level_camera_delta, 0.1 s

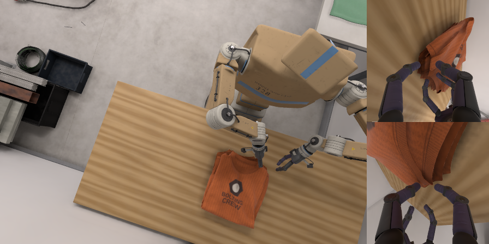R 423 1134 -103, 30 76 -58, 11 57 81, 29, tips 0 -24 146, 0 21 145. L 517 1110 -127, -49 69 -53, -47 -72 -51, 32, tips 0 25 146, 0 -24 146. Base. Camera 1216, 0 99 10, 100 0 0

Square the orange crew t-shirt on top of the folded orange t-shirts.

R502511496500500500503i500503501 L500500500500500500501t500500500i500500500
